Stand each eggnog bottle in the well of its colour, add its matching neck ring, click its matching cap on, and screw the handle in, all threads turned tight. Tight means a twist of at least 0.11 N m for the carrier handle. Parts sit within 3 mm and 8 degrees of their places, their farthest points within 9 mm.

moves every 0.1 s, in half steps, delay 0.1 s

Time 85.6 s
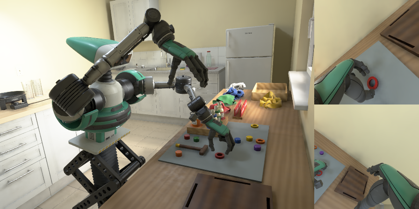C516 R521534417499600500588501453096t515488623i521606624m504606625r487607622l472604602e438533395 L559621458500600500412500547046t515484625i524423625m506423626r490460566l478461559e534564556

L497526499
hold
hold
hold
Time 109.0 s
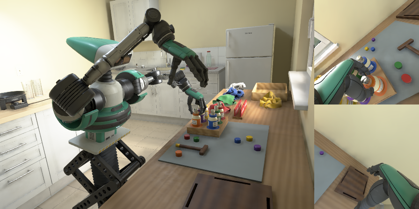C516 R521534417499600500588501453096t515488623i521606624m504606625r487607622l472604602e438533395 L547598530500600500412500547033t515479624i524431626m506431626r490457556l478458551e491559620

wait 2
Lt501492499i499505499m500503499
L500498500t500499500i500500501m500501500
Lt500501500i500499500m500499500
Lt500501500i500498500m500498500
Lt500502500m500497500
Lt500502500i500497500m500497500
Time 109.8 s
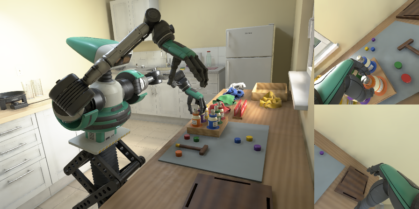C516 R521534417499600500588501453096t515488623i521606624m504606625r487607622l472604602e438533395 L547598530500600500412500547037t515481625i524429626m506429626r490457556l478458551e491559620

L500498500t500505500i500494500m500494500r500501504l501502502
L500492500t500502500l500501503
L501474497i500497499r500502507l501502506
L504454494l500500504
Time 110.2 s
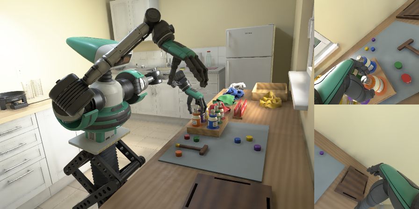C516 R521534418499600500588501453096t515488623i521606624m504606625r487607622l472604602e438533395 L547597530500600500412500547046t515484625i524423626m506423626r490458560l478460554e492559620

L519434481r499499503l500500502
L539426464r500500502l500500502
L560446445500506500500r500500502
L574478431500512500500
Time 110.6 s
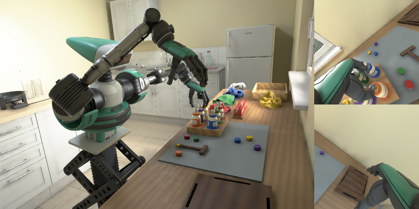C516 R521534418499600500588501453096t515488623i521606624m504606625r487607622l472604602e438533395 L554584523500600500413500548046t515484625i524423625m506423626r490459564l478460558e503556613

L579506426500512500500r500501501l500500501
L581516425500510500500r500501501e570492431
L581520425499510498500e561488429
L581520425499510498500l501501501
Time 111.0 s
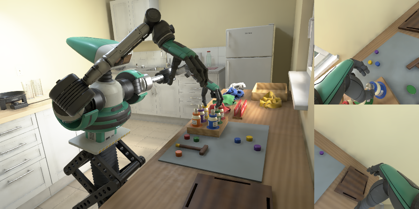C516 R521534418499600500588501453096t515488623i521606624m504606625r487607622l472604602e438533395 L568585510499600500416499555046t515484625i524423625m506423626r490460566l478460559e518554599

L579526428499510498500
L578538430499510498500m500500499
L570558439499508498500
L555578450499506498500
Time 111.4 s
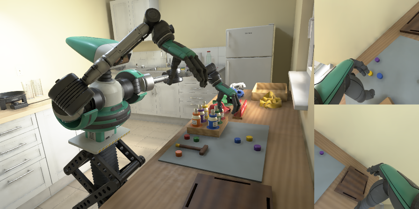C516 R521534417499600500588501453096t515488623i521606624m504606625r487607622l472604602e438532395 L583591496499600500420499561046t515484625i524423625m506423625r490460566l479461559e527556584

L536596469e515526468
L520604485e506528485
L508590497
L502566499
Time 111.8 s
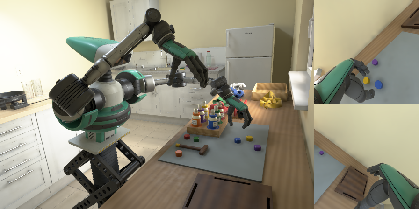C516 R521534417499600500588501453096t515488623i521606624m504606625r487607622l472604602e438533395 L590610490499600500422499562046t515484625i524423625m506423625r490460566l479461559e529561579

L498536501
L498514501
hold
hold
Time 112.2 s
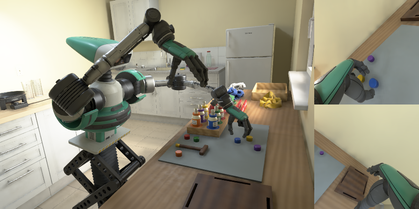C516 R521534417499600500588501453096t515488623i521606624m504606625r487607622l472604602e438533395 L590617490500600500422500562046t515484625i524423625m506423625r490460566l479461559e529563579

L500512500t500497499i500502500m500502500
L499526498t500495499i500504500m500504500
L497534499t500496500i500504500m500504500
L497530499t500496500i500501500m500501500
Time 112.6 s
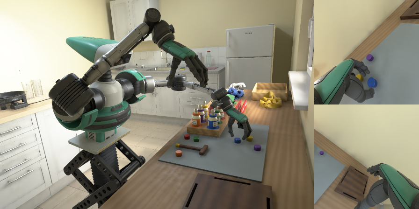C516 R521534417499600500588501453096t515488623i521606624m504606625r487607622l472604602e438533395 L590621489499600500422500562038t515480624i524427625m506426625r490460566l479461559e529564579

L498520501t500500501i500501500m500501500
Lt500498500i500501500m500501500
Lt501493499i499504500m500505500r500499498l500500498
Lt500499500i500500501m500501501r500499500l500500501
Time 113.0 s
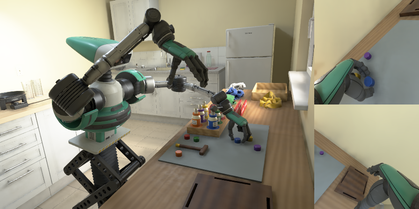C516 R521534417499600500588501453096t515488623i521606624m504606625r487607622l472604602e438533395 L589623489500600500422500562031t515475624i523429625m506429625r490460565l479461559e529565579

Lt500502500i500499500l500500501
Lm500498500r500500501l500500501
Lt500496500i500506500m500505500
Lt500495500i500505500
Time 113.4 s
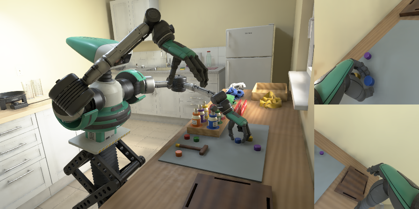C516 R521534417499600500588501453096t515488623i521606624m504606625r487607622l472604602e438533395 L589623489500600500422500562031t515476624i524430626m506430626r490459566l479461560e529565579

Li500505500m500505500
Lt500496500i500506500m500506500
Lt500501500m500506500
Lt500498499i500501499m500501499
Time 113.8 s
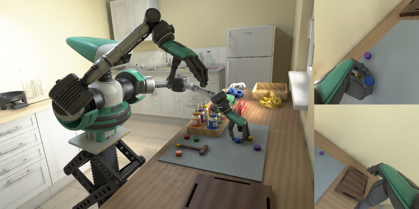C516 R521534417499600500588501453096t515488623i521606624m504606625r487607622l472604602e438533395 L589623489500600500422500562025t515476625i524435626m506436626r490459566l479461560e529565579

Lt501493498i499501499m500501498r500500499l500500499
Lt501486497i499502499m500502498r500500497l501500497
L500492500i499504499m500504498
L500474500i499506499m500505499r500500497l501499497
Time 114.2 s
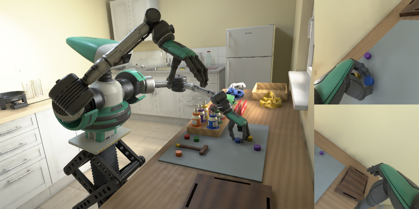C516 R521534417499600500588501453096t515488623i521606624m504606625r487607622l472604602e438533395 L589623490500600500422500562023t515472624i524433626m506434625r490459564l479461557e529565579

L498448501m500506498r500500497l501500497
L496418501l500500498e500470506
L492400507r500500497l500500498e497462511
L483396520
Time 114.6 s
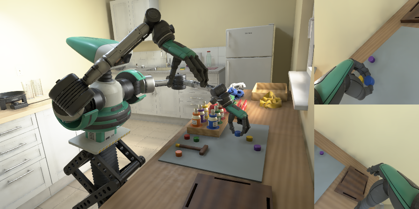C516 R521534417499600500588501453096t515488623i521606624m504606625r487607622l472604602e438533395 L589609490500600500422500562023t515473624i523434626m507435625r490460561l479461555e529560580

L473402534500498500500r500500497l500499498
L460416551500492500500
L450432565500486500500
L442448574501484502500r499499498l500499498
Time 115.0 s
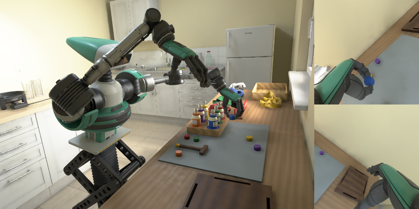C516 R521534417499600500588501453096t515488623i521606624m504606625r487607622l472604602e438533395 L582592499501600500419501558023t515473624i523434626m507435625r490460558l479460553e524556590

L440456579501484502500
L438460579501486502500
L443468571501488502500r500498499
L457488554501492502500
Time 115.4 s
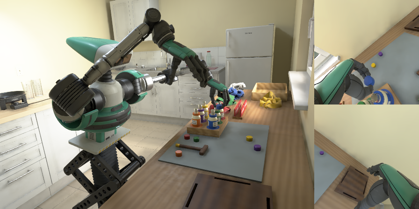C516 R521534418499600500588501453096t515488623i521606624m504606625r487607622l472604602e438533395 L569583516501600499413501549023t515473624i523434626m507435625r490458556l478459551e515555603

L475506533501494502500
L490510514
hold
hold
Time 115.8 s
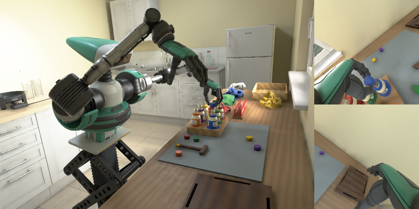C516 R521534417499600500588501453096t515488623i521606624m504606625r487607622l472604602e438533395 L567584519500600500412500547023t515473624i523434626m507435625r490457556l478459551e511556607

hold
L496506501
L494514502
L496516501
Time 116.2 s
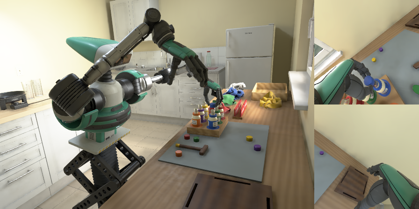C516 R521534418499600500588501453096t515488623i521606624m504606625r487607622l472604602e438533395 L566586519500600500412500547023t515473624i523434626m507435625r490457556l478459551e511556607

L500514500
L500516500
L498520501
L498522501
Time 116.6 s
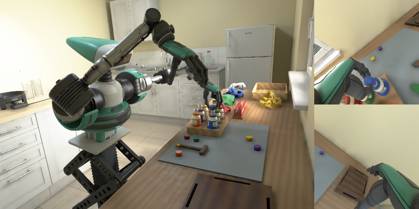C516 R521534417499600500588501453096t515488623i521606624m504606625r487607622l472604602e438533395 L566590519500600500412500547023t515473624i523434626m507435625r490457556l478459551e510557608

L500520500
L500512500
hold
hold
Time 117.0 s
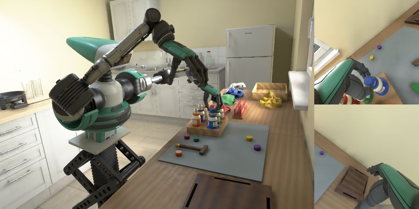C516 R521534418499600500588501453096t515488623i521606624m504606625r487607622l472604602e438533395 L566592519500600500412500547023t515473624i523434626m507435625r490457556l478459551e510557608

Lt500492498i500505498m500503499
Lt500497500i500502500m500501500
Lt500501500i500499500m500499500
Lt500501500i499498500m500499500
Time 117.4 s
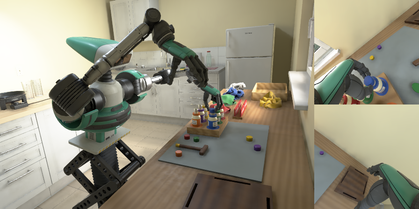C516 R521534418499600500588501453096t515488623i521606624m504606625r487607622l472604602e438533395 L566592519500600500412500547025t515474624i524433626m507434626r490457556l478459551e510557608

Lt500502500i499498500m500498500
Lt500502500i500497500m500498500
Lt500503500m500497500
Lt500501500i500497500r500500501l500500501
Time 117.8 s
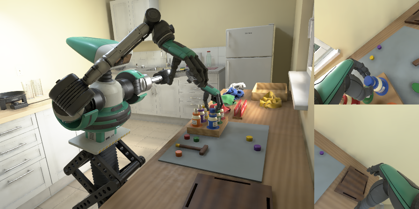C516 R521534417499600500588501453096t515488623i521606624m504606625r487607622l472604602e438533395 L566592519500600500412500547031t515476624i524430626m507431625r490457556l478459551e510557608

Lt500501500i500499500m500498500r500502504l500501503
Lr500501503
Lr500502506l501502505
Lr500501505l500500504
L500496500r500500504l500500503
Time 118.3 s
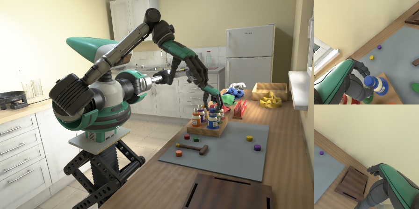C516 R521534417499600500588501453096t515488623i521606624m504606625r487607622l472604602e438533395 L566592519500600500412500547033t515477624i523429626m507429626r490459561l478461555e510557608

L500484500r500500502l500500503
L502470499499500498500r500500502
L513470496498500494500
L525478492494500489500r500500502l501500501
